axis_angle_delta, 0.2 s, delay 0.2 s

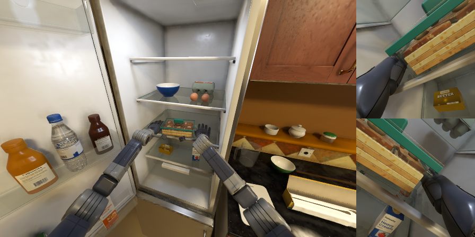R 759 -113 387, 50 -7 -86, 85 -18 50, 28, tips 52 105 74, 27 144 97, 5 153 102, -18 145 97, -40 123 85. L 801 151 385, 49 -11 -86, -86 8 -50, 26, tips 48 -107 74, 26 -143 97, 5 -153 102, -18 -145 98, -40 -123 85. Base. Head 2 26. Camera 131 3 845, 90 3 -44, 3 -100 0

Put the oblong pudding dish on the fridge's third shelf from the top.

right position: 3.5 0.9 0.3; rotation: -0.61 -0.19 0.77 3.4; gripper: 4.2; thumb: 2.9 -1.4 -0.6; index: 0.1 0.0 0.0; middle: 0.0 0.0 0.0; ring: 0.0 0.0 0.0; little: 0.0 0.0 0.0
left position: 3.5 -1.8 0.3; rotation: 0.64 -0.51 -0.58 3.3; gripper: 3.3; thumb: 2.1 0.7 -0.6; index: 0.0 0.0 0.0; middle: 0.0 0.0 0.0; ring: 0.0 0.0 0.0
base: 0.0 0.0 0.0
